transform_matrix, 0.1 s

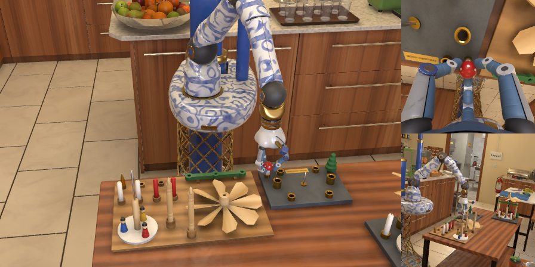R 460 237 61, 1 2 -100, -13 -99 -2, 26, tips 0 -20 146, 17 10 146, -19 11 146. Base. Camera 1608 121 901, -84 -7 -53, -8 100 0
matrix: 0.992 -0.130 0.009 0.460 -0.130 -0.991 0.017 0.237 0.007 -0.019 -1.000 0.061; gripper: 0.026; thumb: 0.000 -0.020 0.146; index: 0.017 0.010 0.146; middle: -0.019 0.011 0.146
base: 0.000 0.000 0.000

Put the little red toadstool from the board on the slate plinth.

matrix: 0.991 -0.130 0.011 0.460 -0.130 -0.991 0.018 0.237 0.008 -0.020 -1.000 0.055; gripper: 0.011; thumb: 0.000 -0.006 0.139; index: -0.003 -0.001 0.135; middle: 0.000 0.000 0.136
